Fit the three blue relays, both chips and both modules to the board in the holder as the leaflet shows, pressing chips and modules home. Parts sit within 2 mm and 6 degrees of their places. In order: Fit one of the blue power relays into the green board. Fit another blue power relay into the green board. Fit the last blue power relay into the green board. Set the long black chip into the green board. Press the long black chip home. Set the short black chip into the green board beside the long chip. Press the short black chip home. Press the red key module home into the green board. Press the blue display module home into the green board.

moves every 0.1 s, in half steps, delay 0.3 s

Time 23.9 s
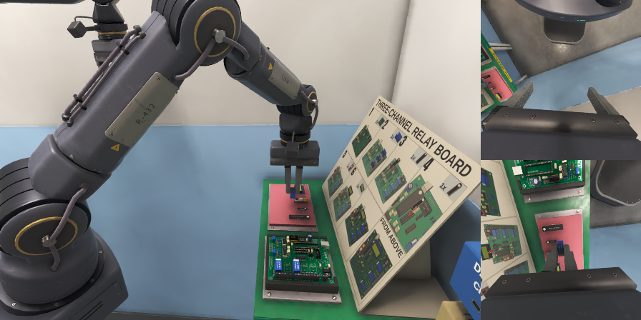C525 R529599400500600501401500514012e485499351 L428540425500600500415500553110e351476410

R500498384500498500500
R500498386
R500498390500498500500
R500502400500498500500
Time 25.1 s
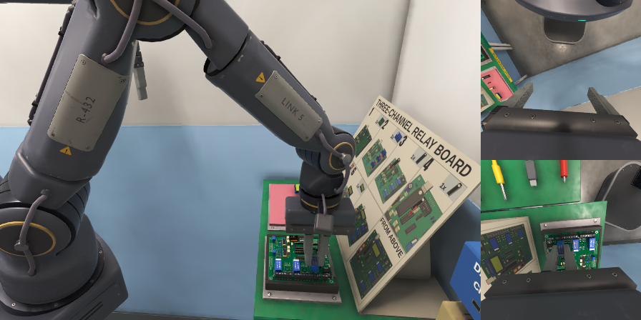C525 R530604348500600500401500512012e478491326 L428540425500600500415500553110e351477410

R500508500
R500508500
R498506500
R496504500
R496502500
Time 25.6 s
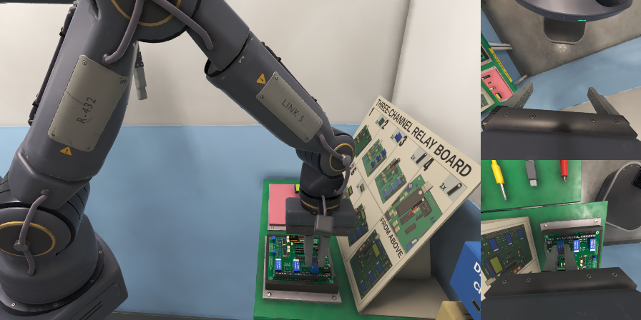C525 R530605348500600500401500512012e478491326 L428540425500600500415500553110e351477410

R498502500
hold
R498500498
R498500498
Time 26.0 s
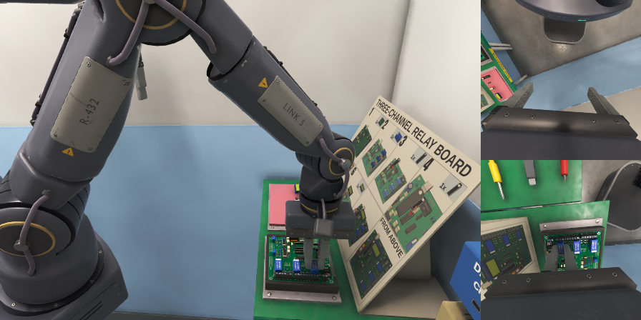C525 R530606349500600500401500512012e479492327 L428540425500600500415500553110e351477410

R496502500
R496504500
hold
R498500500
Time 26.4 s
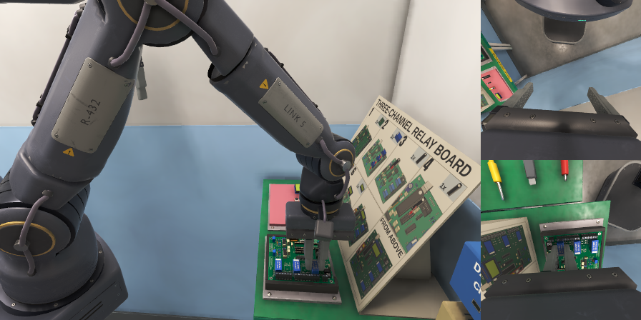C525 R530607348500600500401500512012e480492327 L428540425500600500415500553110e351477410

hold
hold
R498498500500500500506
hold
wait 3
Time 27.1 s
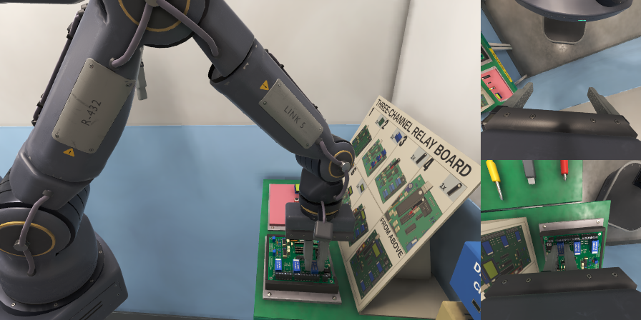C525 R530607349500600500401500512012e480492327 L428540425500600500415500553110e351477410

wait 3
R498486498
R498474502500502500506
R498462516500512500500
R497460534500528500500
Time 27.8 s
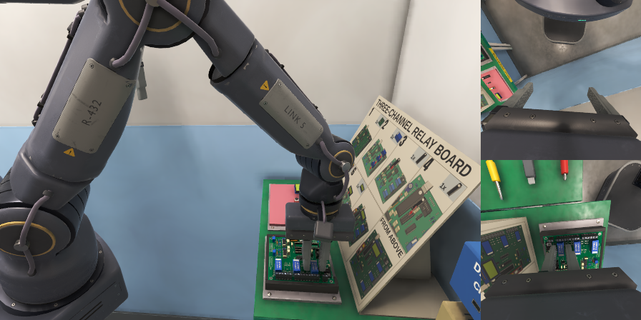C525 R530607349500600500401500512018e480492327 L428540425500600500415500553110e351477410

R499470560500550500500
R500484582500566500500
R498494590500578500500
R498498582500584500500
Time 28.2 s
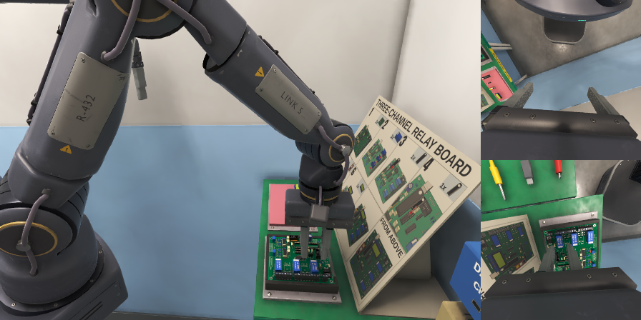C525 R530601352500600500402500521024e477490328 L428540425500600500415500553110e351476410

R498498576500586500500
R498498578500588500500e511514548
R498500582500586500500
R498506584500584500500
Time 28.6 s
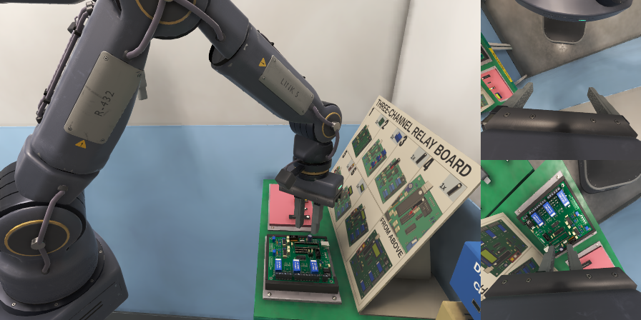C525 R531599369500600500426500567024e479491337 L428540425500600500415500553110e351477410

R499522574500572498500
R499538560500560498500
R497544532502540500500
R498540512502524500500
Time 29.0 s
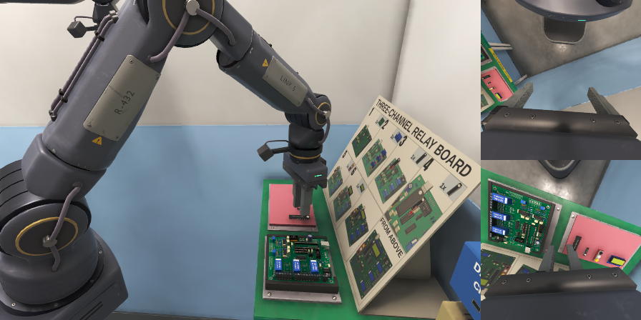C525 R531600386499600499478500598024e481494348 L428540425500600500415500553110e351477410

R498522498
R498506498500502498500
hold
hold
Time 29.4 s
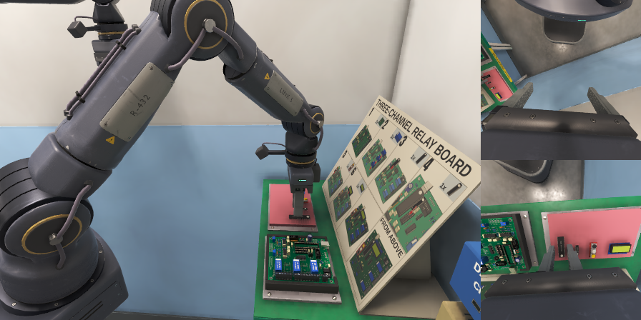C525 R531608394499600500510500599024e483500357 L428540425500600500415500553110e351477410

R498504500
R498510502
R498512502500502500500
R498508500
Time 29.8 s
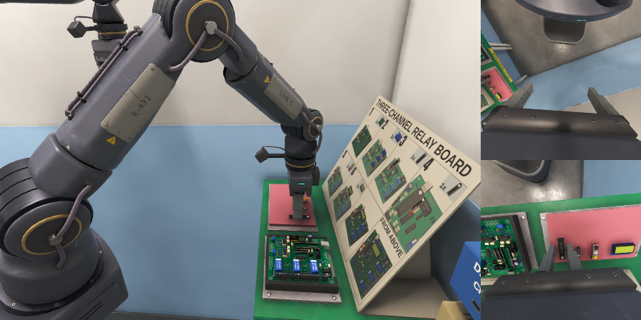C525 R531609394500600500511500599024e483500357 L428540425500600500415500553110e351477410

R498506498
hold
hold
R498498500502500500487
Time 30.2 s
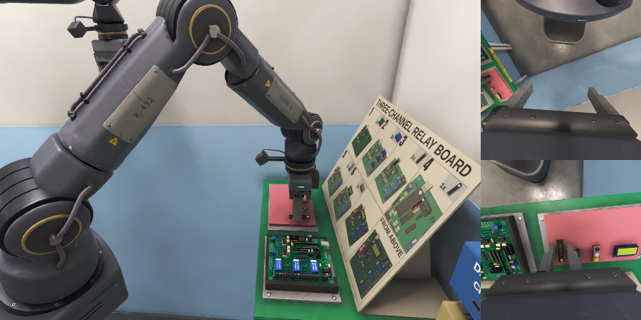C525 R531612394500600500512500599024e484501358 L428540425500600500415500553110e351477410

hold
R498498500500500500500
hold
hold
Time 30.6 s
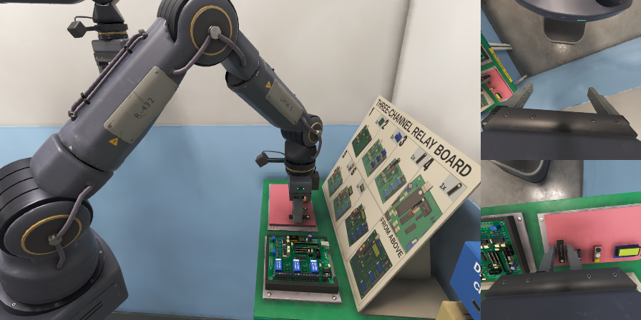C525 R531613394500600500512500599024e484501358 L428540425500600500415500553110e351477410

hold
hold
hold
R496486500
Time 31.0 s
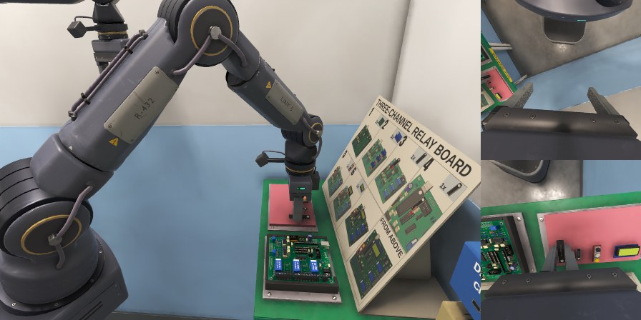C525 R531613394500600500512500599015e485501358 L428540425500600500415500553110e351477410

R496472498
R498454496
R498444488
R497446460
R493458428
R492476404
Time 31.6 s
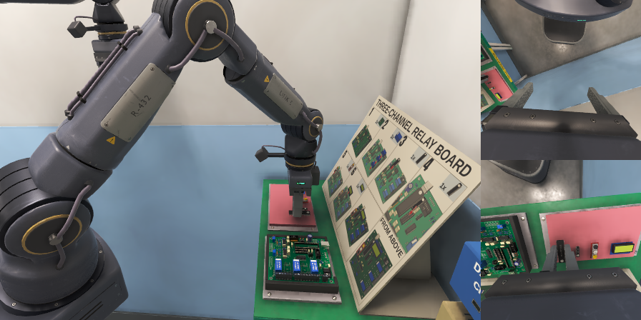C525 R531608394500600500512500599015e483499357 L428540425500600500415500553110e351477410

R492492400
R494508410
R495516426
R495526454
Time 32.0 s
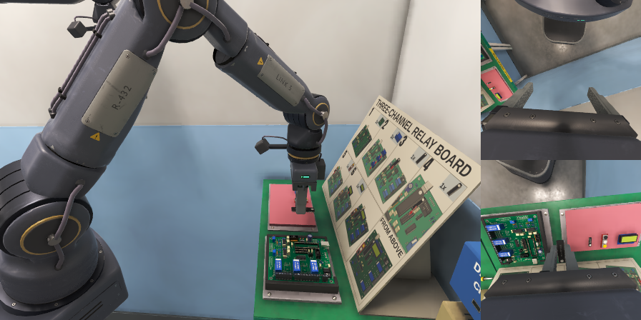C525 R530599381500600500512500599015e478492347 L428540425500600500415500553110e351477410

R496530480
R496520494
R498506498
hold
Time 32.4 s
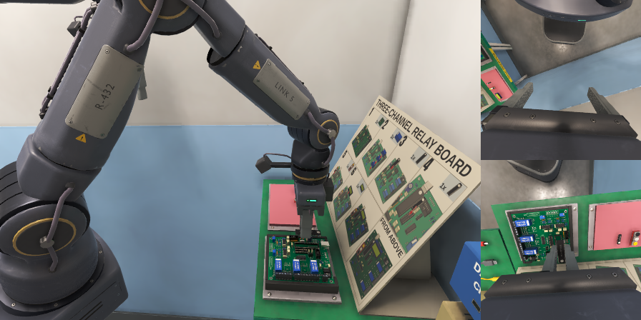C525 R529603366500600500512500599015e478491341 L428540425500600500415500553110e351477410

hold
R498502502
R496506502
R496508500
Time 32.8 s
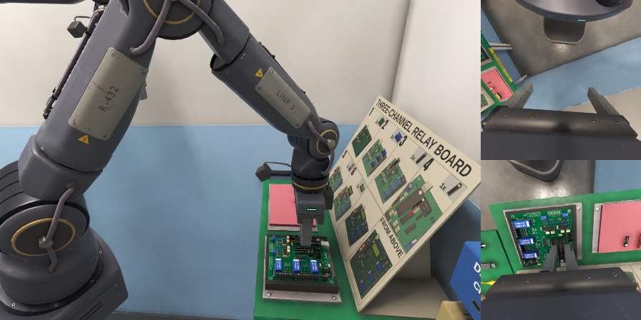C525 R529606365500600500512500599015e479492341 L428540425500600500415500553110e351477410

R496506498
R498504498
R498504500
hold
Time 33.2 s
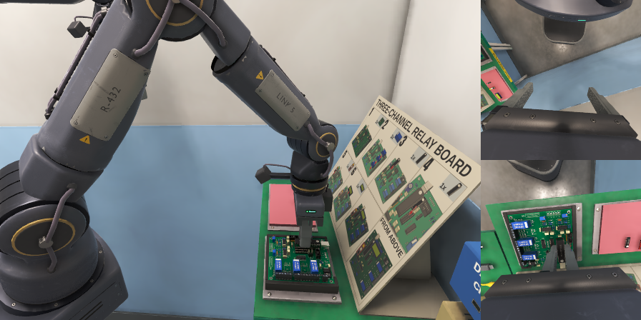C525 R529607366500600500512500599015e479492342 L428540425500600500415500553110e351477410

R498502500
hold
hold
hold
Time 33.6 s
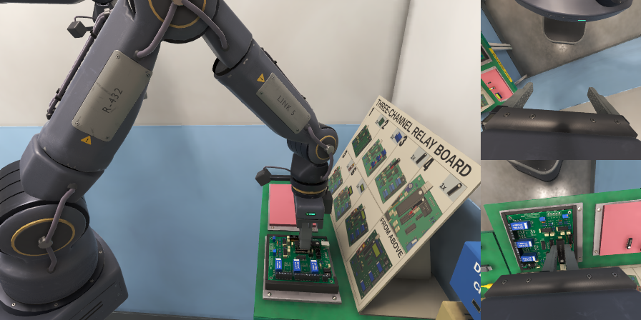C525 R529608366500600500512500599015e480493342 L428540425500600500415500553110e351477410

R498498500500500500510
R498498500500500500504
hold
hold
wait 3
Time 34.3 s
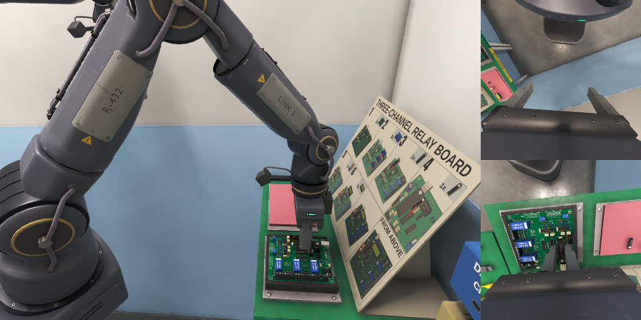C525 R529608365499600500512501599023e480493342 L428540425500600500415500553110e351477410

hold
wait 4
R498492500
R498486500500500500490
R498488500
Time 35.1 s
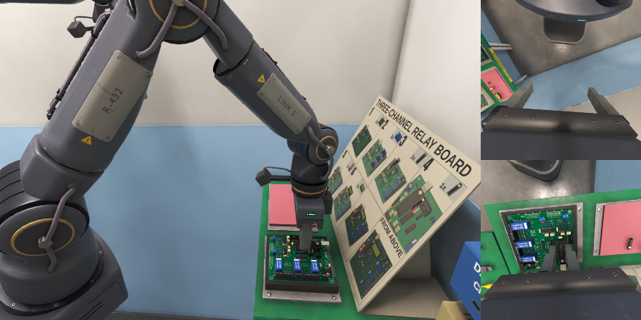C525 R529608366500600500512500599018e480493342 L428540425500600500415500553110e351477410

hold
R498496498
hold
hold
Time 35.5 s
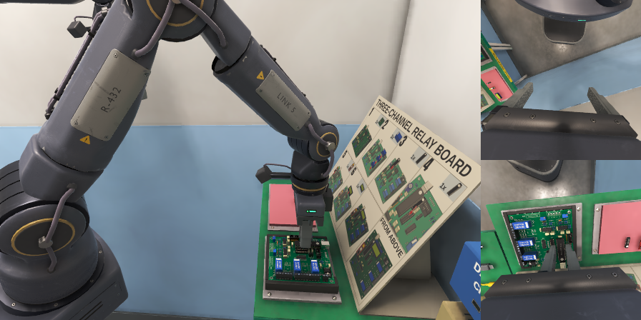C525 R529607366499600500512500599019e480492342 L428540425500600500415500553110e351477410

hold
R502502500
R508504500
R506508500
R502510500
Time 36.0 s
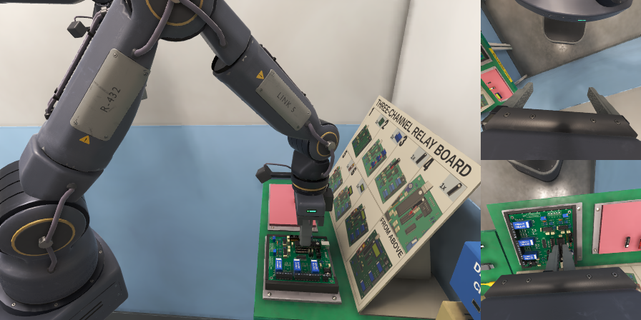C525 R529607365500600500512500599007e479492342 L428540425500600500415500553110e351477410

R498510500
R498516500
R498520500
R498524500
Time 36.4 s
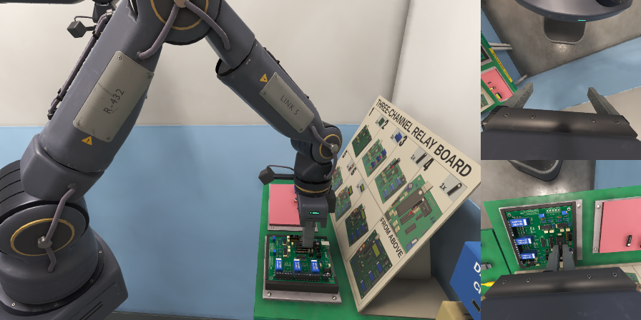C525 R531608366499600500512500599007e481493342 L428540425500600500415500553110e351476410

R498526500
hold
hold
R498500500
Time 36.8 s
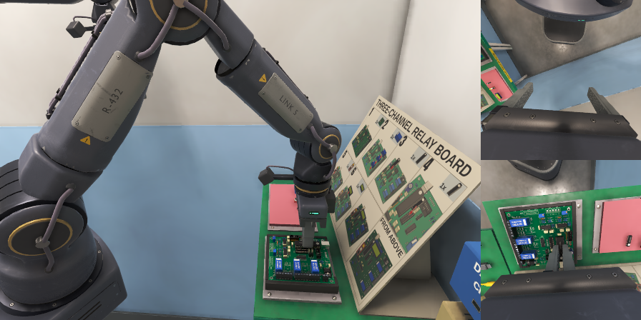C525 R531608366500600500512500599007e481494343 L428540425500600500415500553110e351476410

R498476502500498500509
R500456510
R502450522
R503462550
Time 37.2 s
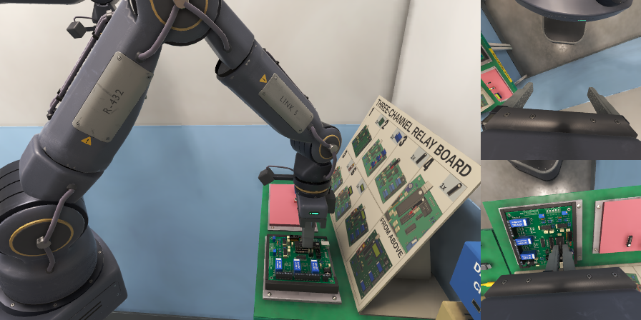C525 R531608366499600500512500599007e481494343 L428540425500600500415500553110e351477410

R506480576
R510492596
R512498600500502500500
R512502600
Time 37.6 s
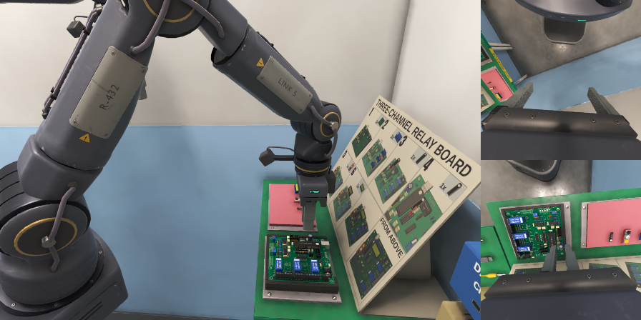C525 R532599373500600500511500599016e478491343 L428539425500600500415500553110e351477410

R510508594
R507522572
R503538548
R502542524
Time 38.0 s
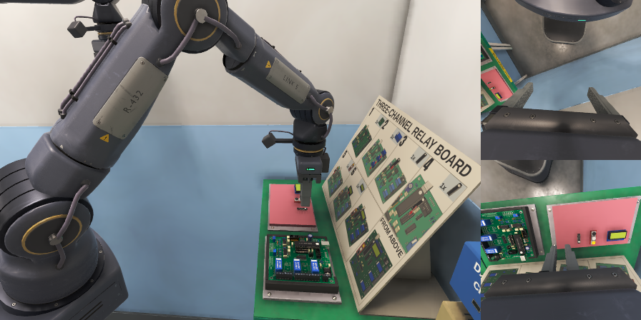C525 R535600394499600500512500599016e481497354 L428540425500600500415500553110e351477410

R500534508
R498518500
hold
hold
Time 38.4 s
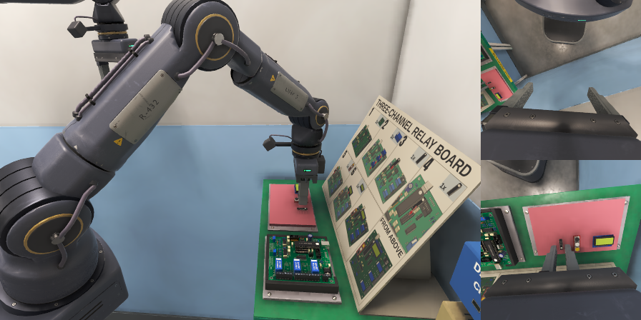C525 R536607403500600500512501599016e485504363 L428540425500600500415500553110e351477410

hold
R498506500
R498512500
R498514500
R496512500
